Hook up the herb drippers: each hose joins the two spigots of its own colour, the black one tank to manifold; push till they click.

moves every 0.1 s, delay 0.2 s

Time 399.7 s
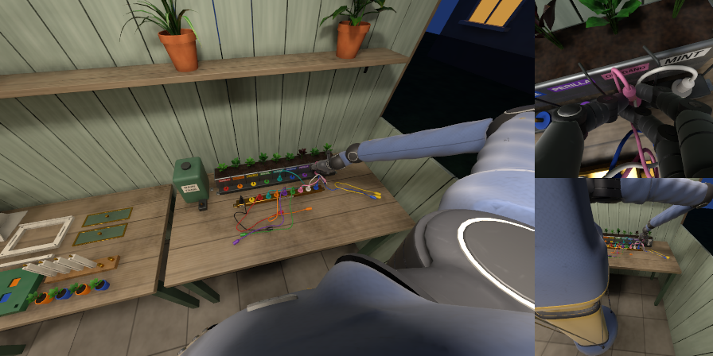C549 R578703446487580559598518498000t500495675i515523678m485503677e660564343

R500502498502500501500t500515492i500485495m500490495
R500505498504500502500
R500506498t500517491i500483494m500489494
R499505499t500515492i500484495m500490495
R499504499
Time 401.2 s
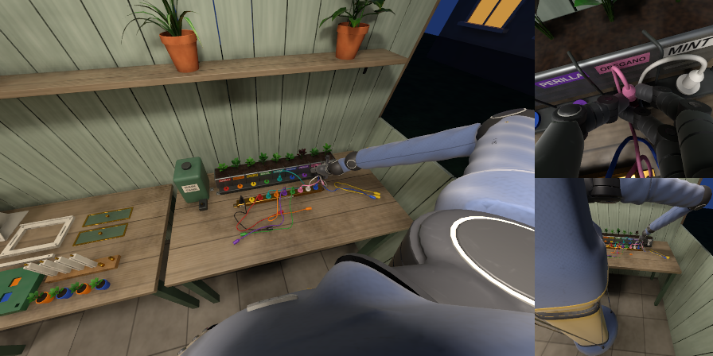C549 R578710448486577562598520498000t500496674i515522677m485501675e658568347

R499514501
hold
R499514501
R499513501i500470488
R499508500t500520487i500477491m500488493
R499502499t500498497i500490497m500507500
R500500499t500482502i500500501m500520503
R499499499500500501500t500479503i500502501m500523504
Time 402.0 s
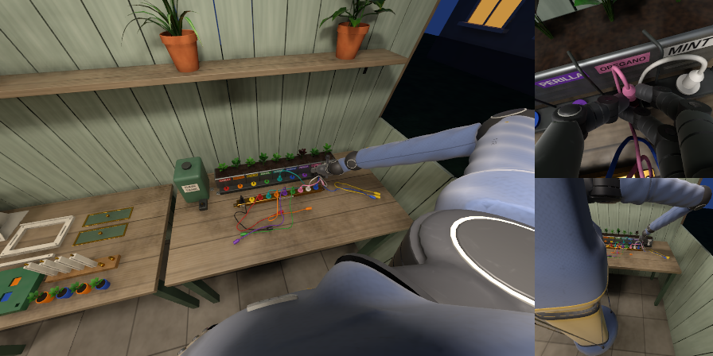C549 R579709448486577562598520498000t500495674i515522677m485501675e658568346

R498497498t500478504m500527505
Rt500490501m500528506
R502495500499500500500t500499500m500528506
R504492501498500500500m500526506e499494502
R505490503497501499500i500498499m500523506e499494502
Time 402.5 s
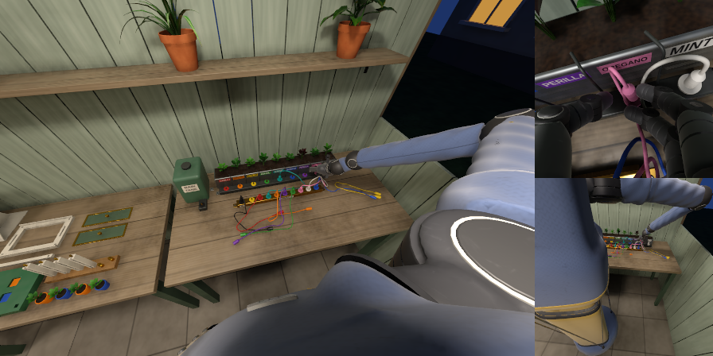C549 R578709446485578561598521498025t500472677i515525679m485515674e659567344

R504489503496501499500m500516504e500497500
R503492501497501500500t500506498i500494498m500498499e499498501
R502496500498501500500t500514495i500488496m500481495
Rt500500501i500501500m500493498
R499498499t500495502m500495500
